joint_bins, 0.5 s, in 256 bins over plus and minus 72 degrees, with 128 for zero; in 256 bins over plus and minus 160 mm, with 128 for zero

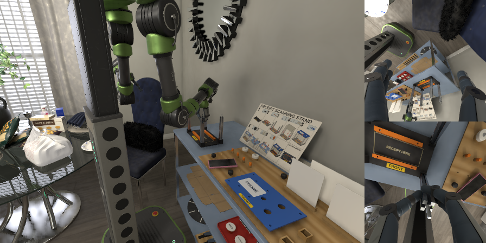R joints -19 5 106 36 -98 111, 464 -28 194, 4 -4 -100, 11 -99 5, 3, tips 0 -13 143, 12 0 144, -12 14 146. L joints 81 8 123 44 -109 159, 242 562 323, 16 -29 -94, 88 48 0, 126, tips 0 75 145, 12 -74 147, -12 -74 147. Torso joints 761. Base. Camera -252 -845 582, 53 78 -34, 82 -57 -2

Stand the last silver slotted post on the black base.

128 129 125 128 129 128 0 128 128 128 128 128 128 128 128 127 128 128 128 128 128 128 255 128 128 128 128 128 128 128 128 128 128 128 128 128
